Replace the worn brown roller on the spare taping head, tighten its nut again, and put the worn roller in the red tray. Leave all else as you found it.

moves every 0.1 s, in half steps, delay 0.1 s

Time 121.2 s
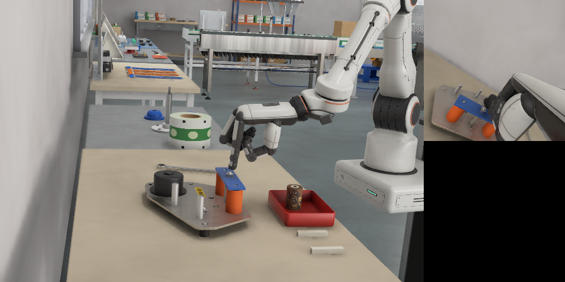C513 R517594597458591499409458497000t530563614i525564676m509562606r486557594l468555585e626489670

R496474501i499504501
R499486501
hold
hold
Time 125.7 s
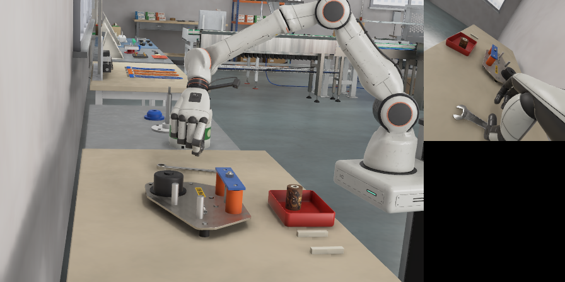C513 R495612671499600496490496401016t524540654i524593656m509562605r486557594l469556585e588504696

R496542521496488499500
R499524510
R501510504500498500500
hold
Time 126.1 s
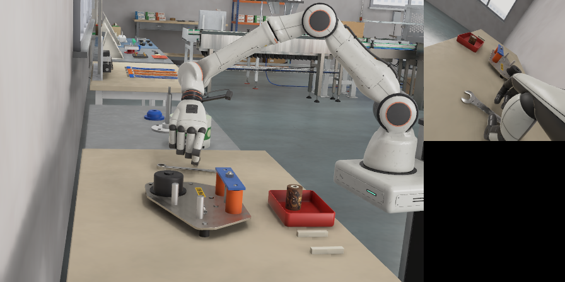C513 R494620675500600493498493400016t524540654i524593656m509562605r486557594l469556585e580511700

hold
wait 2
R503498497
hold
hold
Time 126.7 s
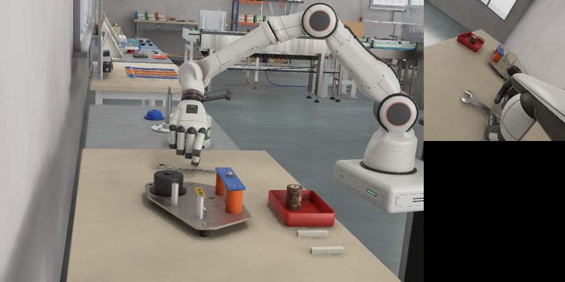C513 R494620675500600493498493400016t524540654i524593656m509562605r486557594l469556585e580511700

hold
R504512501501504501500
R506524500501508501500
R506526500
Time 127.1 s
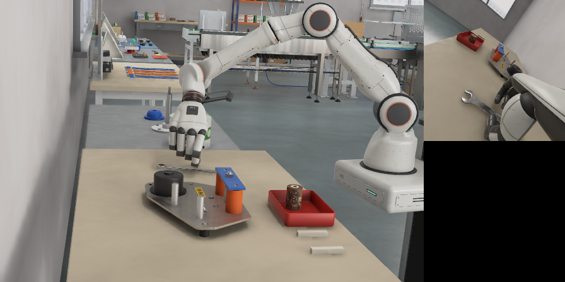C513 R494621675500600493497493400016t524540654i524593656m509562605r486557594l469556585e580511700

R504518501499502501500
R504510501
hold
hold
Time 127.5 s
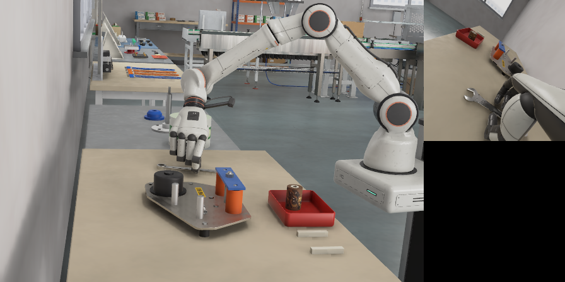C513 R495625675499600493494493400015t524541654i524593656m509562605r486557594l469556585e580511700

hold
Rt501499502
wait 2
R503502500t500504501i500496501
hold
Rt500504500i500495500
R501500499t500502500i501494499
